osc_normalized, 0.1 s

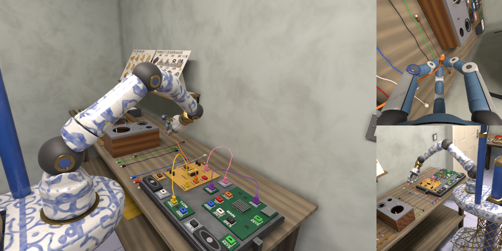R 585 276 182, -5 78 -62, 84 37 40, 6, tips 0 -9 147, 15 8 146, -6 4 146. Base. Camera 17 -637 588, 57 75 -33, 80 -60 2

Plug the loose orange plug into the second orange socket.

[0.000, 0.000, 0.000, 0.000, 0.000, 0.000, 0.93, 0.000, 0.000, 0.000, 0.000, 0.000, 0.000, 0.000, 0.000, 0.000, 0.000, 0.000, 0.000]
